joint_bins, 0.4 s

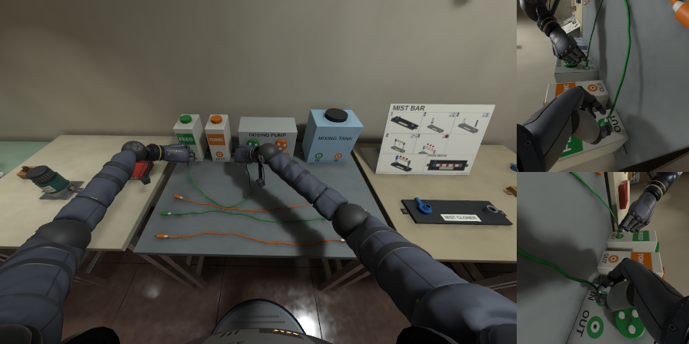R joints 51 5 -52 66 38 -44 -53, 700 55 57, 68 -8 -73, 12 99 0, 0, tips 15 35 125, 16 54 126, 6 44 67, -10 42 59, -22 40 54. L joints 48 40 -37 59 98 -54 -118, 711 317 57, 71 -1 -70, 1 100 0, 11, tips 15 -28 124, 15 -65 125, 7 -44 71, -10 -40 64, -22 -39 59. Torso joints 697. Base. Head 0 47. Camera 130 0 588, 68 0 -73, 0 -100 0

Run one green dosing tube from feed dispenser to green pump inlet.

133 126 129 114 138 133 118 0 128 129 128 129 127 128 128 128 128 128 128 128 128 128 128 129 127 128 125 128 128 127 30 128 128 128 128 129 129 128 128 130 128 128 129 128 128 128 128 128 128 128 128 128
